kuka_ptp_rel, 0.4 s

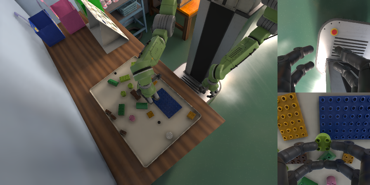R joints -31 7 48 51 129 135 71, 494 48 814, 0 -1 -100, 0 100 -1, 21, tips 18 -17 131, 18 19 132, -18 6 127, -18 -6 127. L joints -7 -48 8 102 160 73 -97, 125 193 559, 0 0 -100, 11 -99 0, 40, tips 18 28 146, 18 -28 146, -18 -28 146, -18 28 146. Torso joints 663. Base. Camera 640 332 1516, -15 -43 -89, -77 62 -17

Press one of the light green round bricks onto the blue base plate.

R: PTP_REL {A1 -2.26, A2 2.33, A3 -4.17, A4 -0.17, A5 2.36, A6 -3.52, A7 4.64}
R: GRIP(5.9)
R: SET_thumb({thumb_x 0.0, thumb_y -1.8, thumb_z 1.6})
R: SET_index({index_x 0.0, index_y 3.1, index_z 2.1})
R: SET_middle({middle_x 0.0, middle_y 3.4, middle_z 1.6})
R: SET_ring({ring_x 0.0, ring_y -3.4, ring_z 1.6})
L: PTP_REL {A1 0.08, A2 0.01, A3 0.00, A4 -0.02, A5 0.01, A6 -0.01, A7 -0.08}
L: GRIP(40.1)
